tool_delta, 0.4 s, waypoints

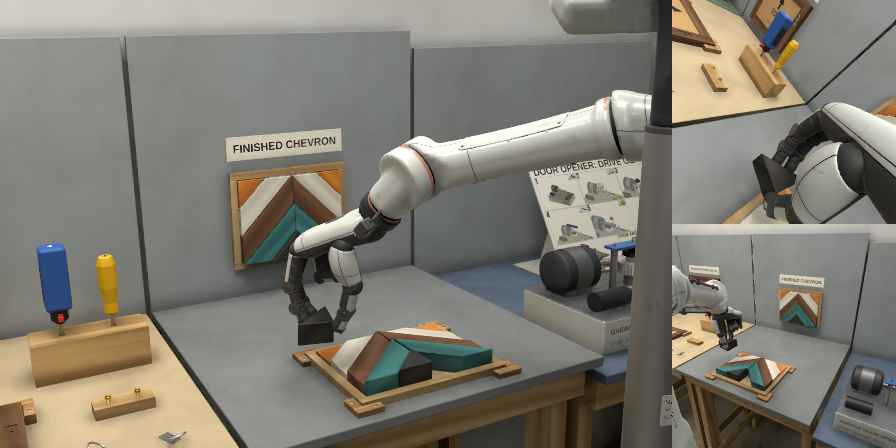R -34 419 1080, -7 99 10, -84 -11 52, 38, tips 21 35 177, 34 93 178, 9 95 178, -14 58 84, -31 58 76. Base. Camera 533, -1 24 97, 100 3 0

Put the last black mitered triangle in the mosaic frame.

R472438495495495554485t501505499i499497499m500498499r500500500l500500500
